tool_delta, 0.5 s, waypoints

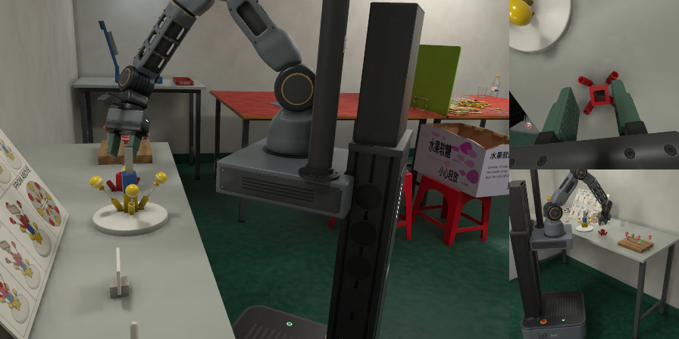R -318 290 1028, -9 86 -50, -98 1 18, 40. Base. Camera 394, 1 30 95, 100 -5 0

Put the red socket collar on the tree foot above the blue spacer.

R471503553499499501500 B500500500
